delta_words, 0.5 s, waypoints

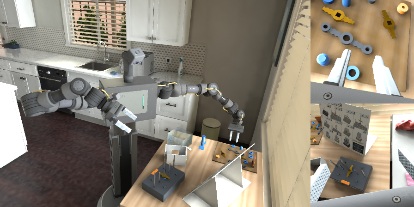R -93 526 900, 81 58 -11, -13 0 -99, 110. L 641 938 1406, -25 73 -63, -93 0 36, 37. Base. Camera 1016, 2 42 91, 100 -4 0

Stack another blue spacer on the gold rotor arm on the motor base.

R near 1 L right 15 down 2 away 13 ccw 3
